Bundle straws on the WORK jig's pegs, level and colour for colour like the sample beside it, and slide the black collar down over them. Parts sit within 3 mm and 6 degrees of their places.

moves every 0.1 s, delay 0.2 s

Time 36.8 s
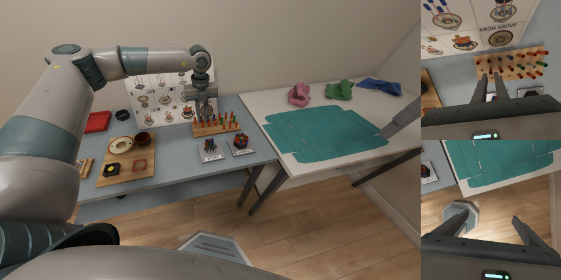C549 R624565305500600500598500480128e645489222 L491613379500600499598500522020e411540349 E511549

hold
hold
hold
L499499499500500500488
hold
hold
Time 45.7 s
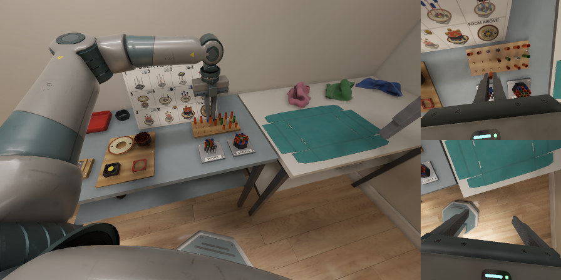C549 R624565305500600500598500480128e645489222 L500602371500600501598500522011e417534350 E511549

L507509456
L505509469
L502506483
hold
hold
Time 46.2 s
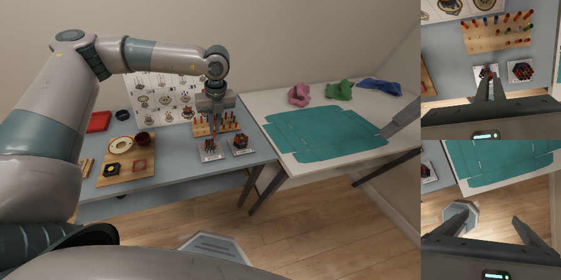C549 R624565305500600500598500480128e644489222 L504605350500600501598500522011e419533350 E511549

hold
hold
L500504500
L500508501
L499513501
L498514501
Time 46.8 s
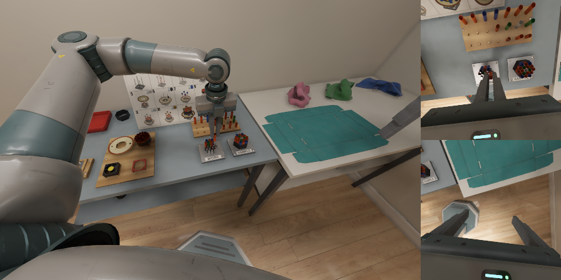C549 R624565305500600500598500480128e644489222 L504606348500600500598500522011e419534350 E511549

L498514500
L498513499
L498511499
L499509499500500500510
L499505499500500500509
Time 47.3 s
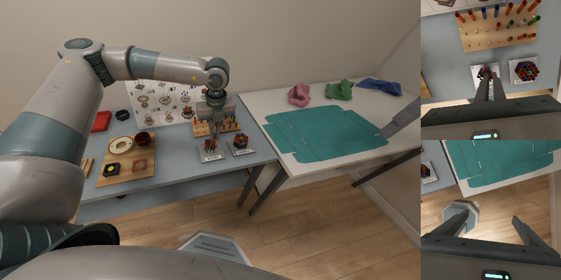C549 R624565305500600500598500480128e644489222 L504612349500600500598500522011e419537351 E511549

hold
hold
hold
hold
hold
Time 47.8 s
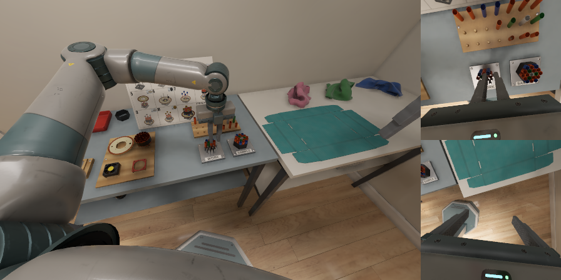C549 R624565305500600500598500480128e644489222 L504614349500600500598500522020e419539351 E511549

L499493503
L499487509
L500483524e502490499
L501484538
L502488550
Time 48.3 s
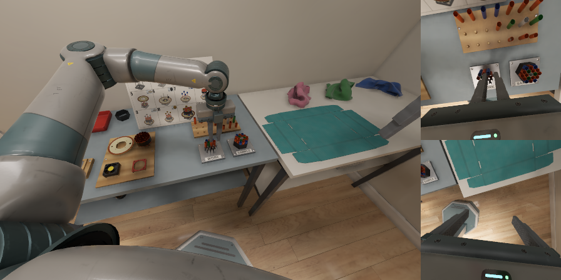C549 R624565305500600500598500480128e644489222 L504613350500600500598500522020e419538351 E511549

L503492554
L502498556
L502504554
L501512545
L500517534
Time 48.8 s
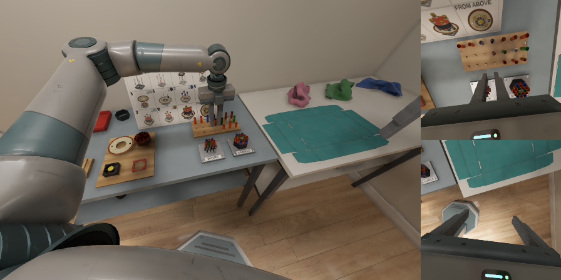C549 R624565305500600500598500480128e644489222 L505608370500600499598500522020e422537351 E511549

L500519519
L500518509
L499511502
hold
L499501499
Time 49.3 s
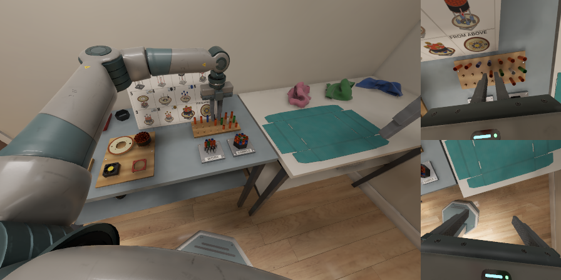C549 R624565305500600500598500480128e644489222 L506615384500600499598500522020e427543353 E511549

hold
hold
L499499499500500500488
hold
hold
hold
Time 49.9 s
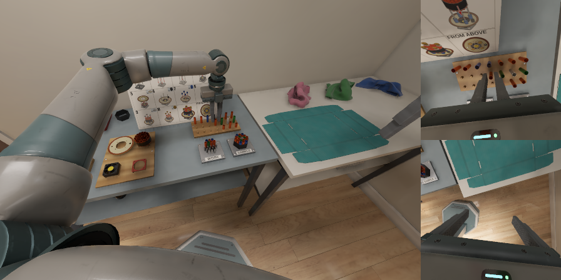C549 R624565305500600500598500480128e644489222 L506616384500600500598500522012e427543353 E511549

hold
L499498500500500500497
L499497500500500500505
L499496499
L499496499
hold
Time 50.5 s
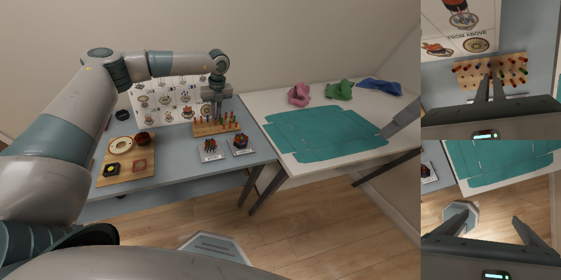C549 R624565305500600500598500480128e644489222 L506616384500600500598500522011e427543353 E511549

hold
hold
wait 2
L499493499
L499485498
L498473497e499484498
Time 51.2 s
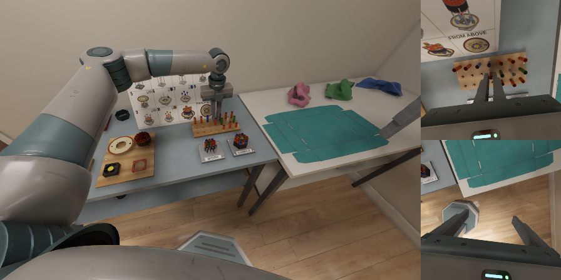C549 R624565305500600500598500480128e644489222 L506615384500600500598500522011e427542353 E511549

L497465492e497479497
L492467478e487479495
L488475462
L483486450
L482493445
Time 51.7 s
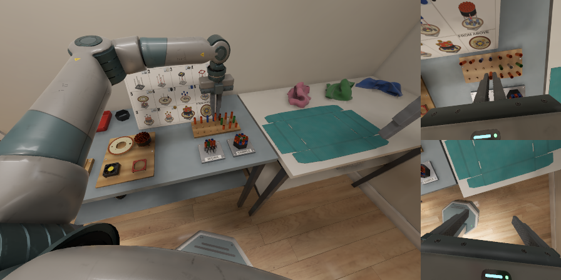C549 R624565305500600500598500480128e644489222 L505604380500600500598500522011e425536352 E511549

L482499443
L482502443
L483505445499500500500e479497494
L484507449
L487508459
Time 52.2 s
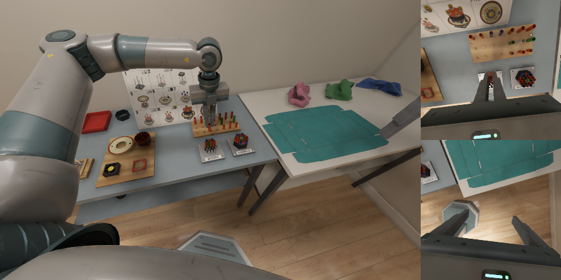C549 R624565305500600500598500480128e644489222 L498602357500600501598500522011e414533349 E511549

L490509471
hold
L497504493
hold
hold
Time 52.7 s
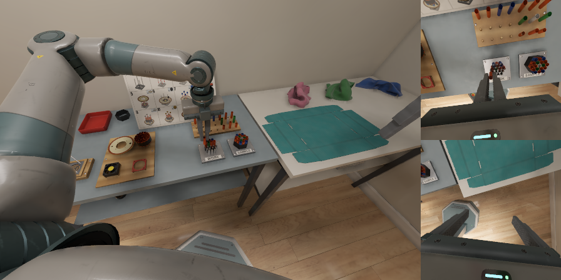C549 R624565305500600500598500480128e645489222 L493606344500600500598500522011e409533348 E511549

hold
L499503499
L499507499
L500512500
L500514500
L500514501
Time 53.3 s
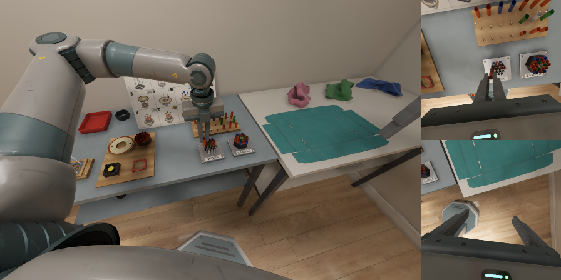C549 R624565305500600500598500480128e645489222 L493607343500600500598500522011e409534348 E511549

L499513500
L499511500
L499509499500500500510
L499505499500500500509
hold
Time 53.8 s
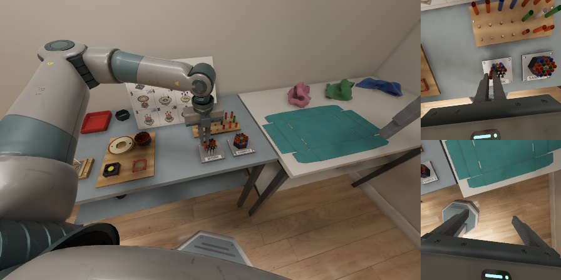C549 R624565305500600500598500480128e645489222 L494614344500600500598500522022e409538348 E511549

hold
hold
hold
L501493502
L505487507
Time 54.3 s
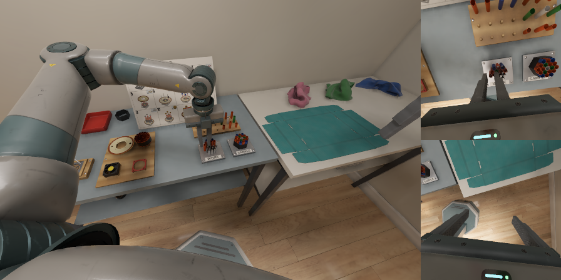C549 R624565305500600500598500480128e644489222 L494614344500600500598500522020e409538349 E511549

L515483518
L525485529
L533489539e534495508
L537493543
L538496545
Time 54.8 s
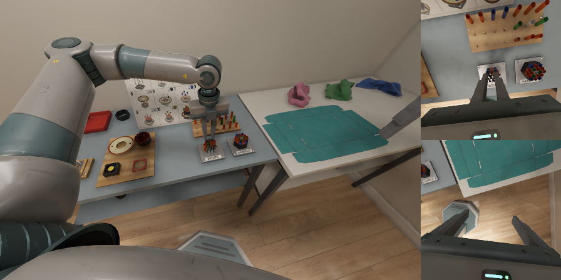C549 R624565305500600500598500480128e645489223 L500609351500600500598500522020e414536350 E511549

L538498545
L538501545
L536505543
L530512536
L522517527
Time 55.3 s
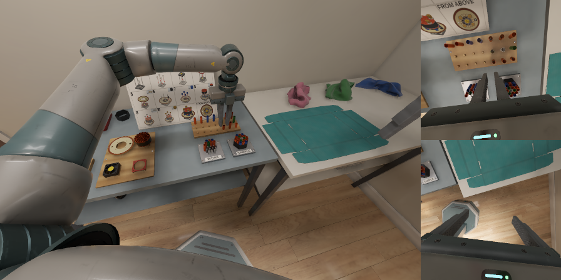C549 R624565305500600500598500480128e644489222 L516609369499600499598501522020e431537352 E511549

L512520515
L505518507
L501512501
hold
hold
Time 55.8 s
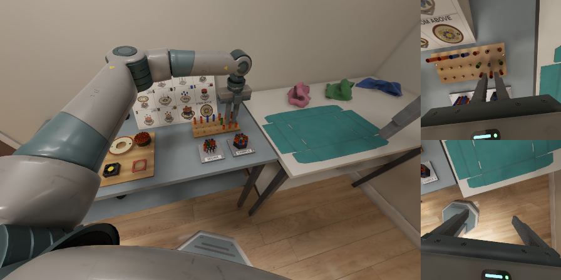C549 R624565305500600500598500480128e644489222 L524616378499600499598501522020e443542353 E511549

hold
L499499499500500499488
hold
hold
hold
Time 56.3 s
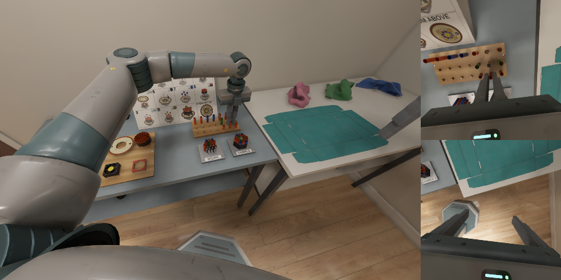C549 R624565305500600500598500480128e644489222 L524617378500600500598500522010e443543353 E511549

hold
L499498500500500500497
L499497500500500500505
L499496500
L499496499
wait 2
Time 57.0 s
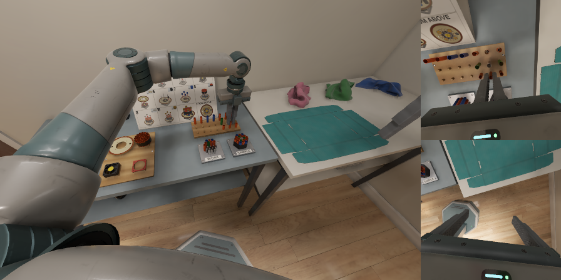C549 R624565305500600500598500480128e644489222 L524616379500600500598500522011e443543353 E511549

hold
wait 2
L499492499
L499484499
L497472497
L494466493
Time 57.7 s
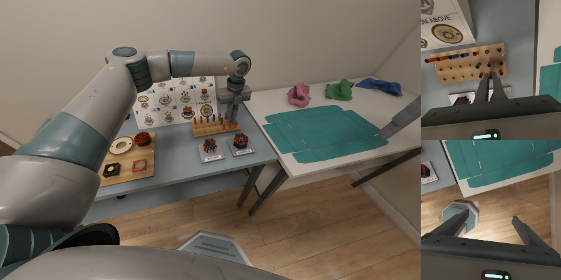C549 R624565305500600500598500480128e644489222 L524615378500600500598500522011e443542353 E511549

L484468481e484478497
L475475468
L466485458
L463493453
L461498451
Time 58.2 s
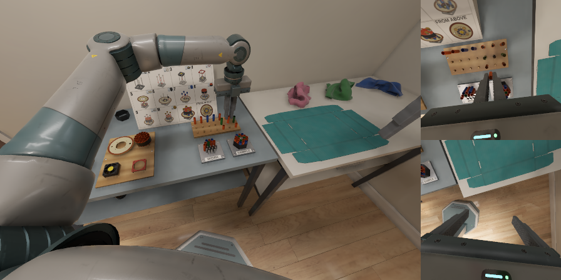C549 R624565305499600500598500480128e644489222 L519603372500600501598499522011e437534352 E511549

L462501451
L463504452
L466507455
L472509465e476501494
L480509475e484502496
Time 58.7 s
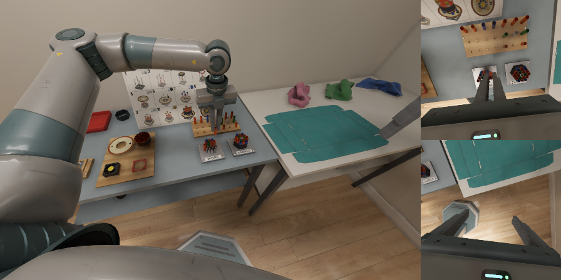C549 R624565305500600500598500480128e644489222 L503603352501600501598499522011e419532350 E511549

L489506486
hold
hold
L499500499
hold
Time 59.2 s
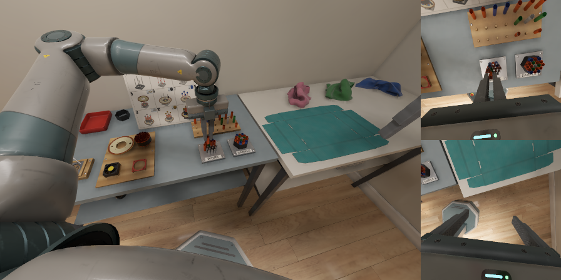C549 R624565305500600500598500480128e644489222 L497605344500600500598500522011e412533348 E511549

L499500499
L499504499
L499509499
L499513499
L499515500
L498514500
L498513500
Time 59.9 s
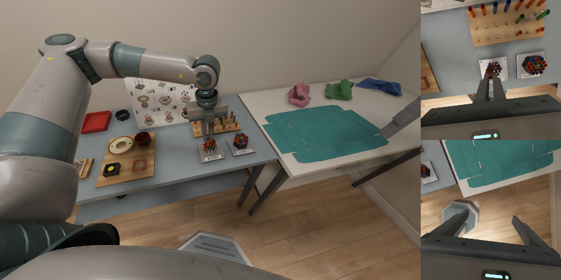C549 R624565305500600500598500480128e644489222 L497609344500600500598500522011e412534349 E511549

L498511500
L499509500501500500510
L499505499500500500509
L499502499
L499500499500500500500
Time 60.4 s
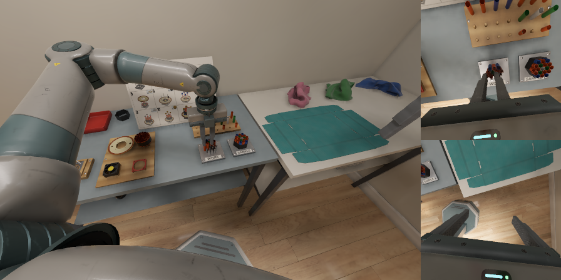C549 R624565305500600500598500480128e644489222 L497614344500600500598500522021e412538349 E511549

hold
hold
hold
hold
hold
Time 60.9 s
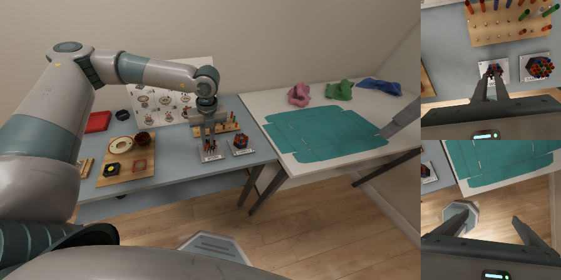C549 R624565305500600500598500480128e644489222 L497615344500600500598500522020e412539349 E511549

L501493503
L504487508
L512483522
L520484536
L527488547e529495506
L530492552
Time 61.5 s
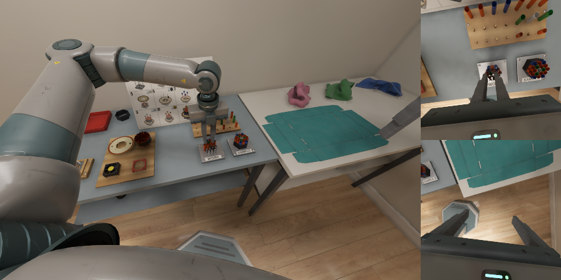C549 R624565305500600500598500480128e645489222 L498611347500600500598500522020e414537350 E511549

L531495554
L531498555
L531501555
L530504554
L526511545
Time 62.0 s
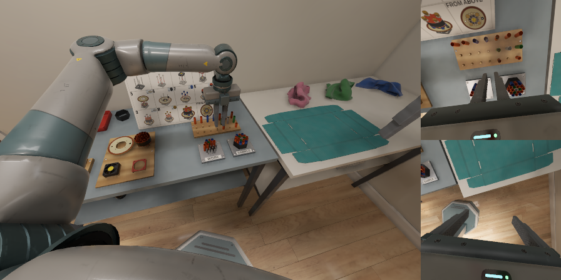C549 R624565305500600500598500480128e644489222 L511608369500600499598501522020e428536352 E511549

L519518534
L510521520
L504518509
L500512502
hold
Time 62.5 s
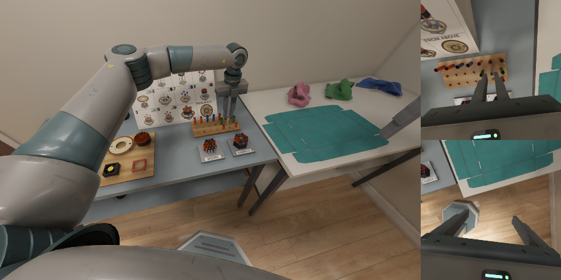C549 R624565305500600500598500480128e644489222 L522613386500600499598501522020e444542353 E511549

hold
hold
L499499500500500500488
hold
hold
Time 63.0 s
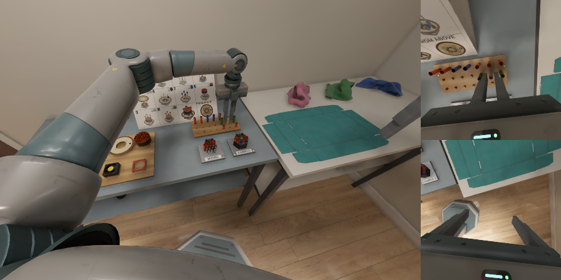C549 R624565305500600500598500480128e644489222 L522617387500600500598500522020e444543353 E511549

L499499499
hold
L499498499
L499497499
L499496499501500500497
L499496499500500500505
hold
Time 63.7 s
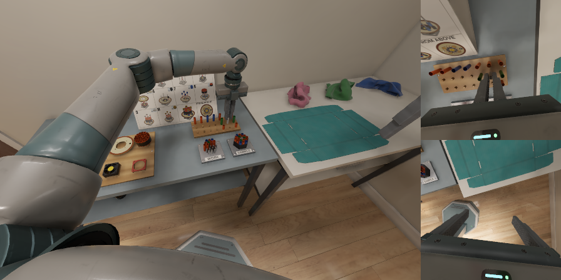C549 R624565305500600500598500480128e644489222 L522616387500600500598500522011e444543353 E511549

hold
hold
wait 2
L499492499
L499484499
L498472497
